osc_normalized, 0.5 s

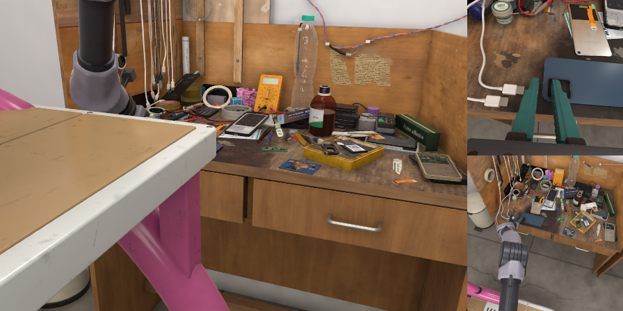R -55 718 781, 0 75 -66, 100 0 0, 18. Camera 456 -130 1101, -31 88 -35, 94 34 1

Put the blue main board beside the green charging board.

[0.430, -0.001, 0.148, -0.008, 0.002, -0.045, -0.44]
